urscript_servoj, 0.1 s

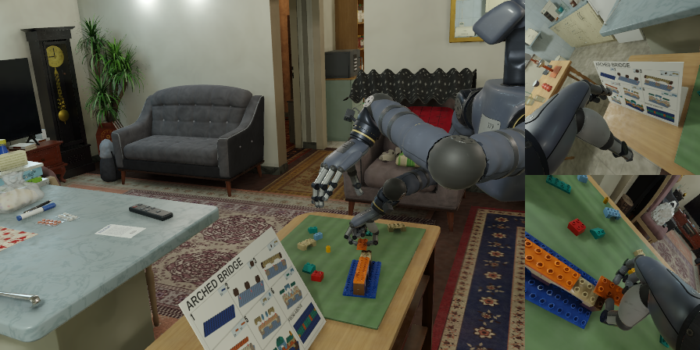R joints -3 45 -32 122 3 -71 61, 421 -249 69, -1 0 -100, 98 -21 -1, 16, tips 18 25 107, 18 67 108, 7 45 63, -10 42 56, -22 42 51. L joints 95 41 -81 118 61 -105 95, 532 162 395, 0 0 -100, -91 -42 0, 96, tips 15 12 123, 21 -106 124, 4 -106 125, -13 -107 122, -28 -104 102. Torso joints 728. Base. Camera 628 1285 792, 7 -96 -29, -100 -5 -6
servoj([-0.0517, 0.7877, -0.5644, 2.1333, 0.0520, -1.2413, 1.0692]) # right
rq_move(213) # right
set_thumb([0.018, 0.025, 0.107]) # right
set_index([0.018, 0.067, 0.108]) # right
set_middle([0.007, 0.045, 0.063]) # right
set_ring([-0.010, 0.042, 0.056]) # right
set_little([-0.022, 0.042, 0.051]) # right
servoj([1.6545, 0.7146, -1.4174, 2.0640, 1.0613, -1.8278, 1.6658]) # left
rq_move(0) # left
set_thumb([0.015, 0.012, 0.123]) # left
set_index([0.021, -0.106, 0.124]) # left
set_middle([0.004, -0.106, 0.125]) # left
set_ring([-0.013, -0.107, 0.122]) # left
set_little([-0.028, -0.104, 0.102]) # left
set_torso([0.728])
set_base([0.000, 0.000, 0.0000])

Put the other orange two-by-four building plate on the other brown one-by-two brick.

servoj([-0.0408, 0.7042, -0.6082, 2.1325, -0.0281, -1.3084, 1.0872]) # right
rq_move(253) # right
set_thumb([0.018, 0.036, 0.102]) # right
set_index([0.020, 0.054, 0.102]) # right
set_little([-0.022, 0.042, 0.050]) # right
set_base([0.000, 0.000, -0.0001])
